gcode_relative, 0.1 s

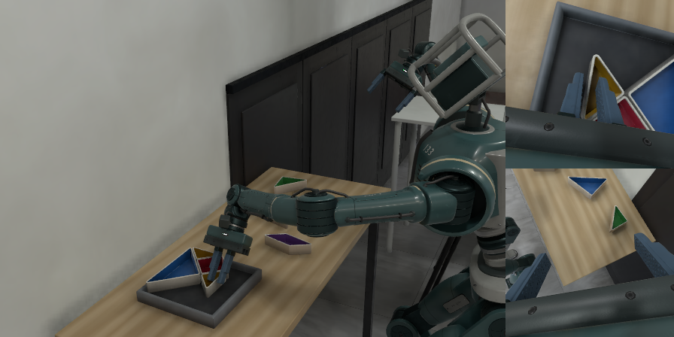R 315 -380 321, 51 54 -67, 86 -36 36, 110. L 567 383 51, 8 62 -78, 99 -12 0, 18. Base. Camera -2 1430 841, 37 -84 -39, -92 -39 -3

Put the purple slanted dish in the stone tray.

T2 G91 G1 X-1.4 Y-6.9 Z12.7 A0.0 B0.0 C-1.0 S18.2
